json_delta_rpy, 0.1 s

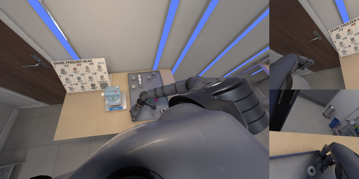R 237 -120 10, -1 2 -100, -40 91 2, 19, tips 17 24 106, 17 70 107, 6 44 75, -10 40 66, -22 39 59. L 414 449 536, 0 0 -100, -100 0 0, 96, tips 15 12 123, 21 -106 124, 4 -106 125, -13 -107 122, -28 -104 102. Base. Head -29 62. Camera 106 -31 791, 41 -22 -89, -48 -88 0

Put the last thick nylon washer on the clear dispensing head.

{"right": {"position": {"x": -0.4, "y": 0.2, "z": -3.3}, "grip": 0.16}}
